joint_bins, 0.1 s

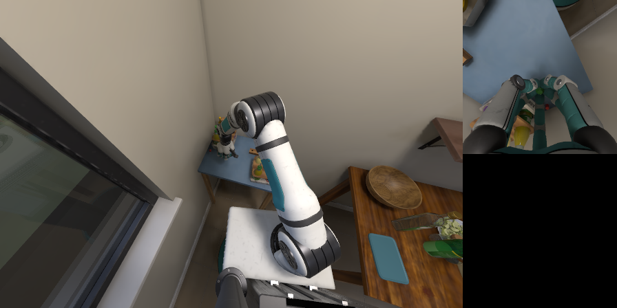R joints -30 51 94 0 34 -50, 547 285 105, 0 0 -100, 17 98 0, 9, tips 0 -12 145, 12 -4 145, 8 10 145, -8 10 145, -12 -3 145. Torso joints 862. Base. Camera 13 197 945, 55 6 -83, 10 -99 0

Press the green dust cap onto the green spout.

132 116 141 127 126 123 0 128 128 128 128 128 128 128 128 128 128 128 128 128 128 128 128 128 128 128
